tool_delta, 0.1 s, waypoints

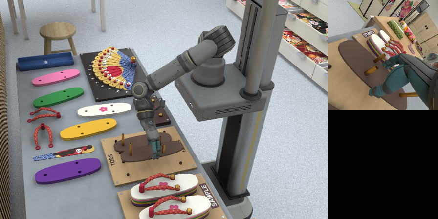R 1 917 993, 0 100 -3, 32 -2 -95, 66, tips 12 2 105, 17 80 105, 3 80 105. Base. Camera 984, 3 60 80, 100 -5 0

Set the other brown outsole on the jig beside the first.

R502498522501501498485t500505500i500496501m500498500 B500500500
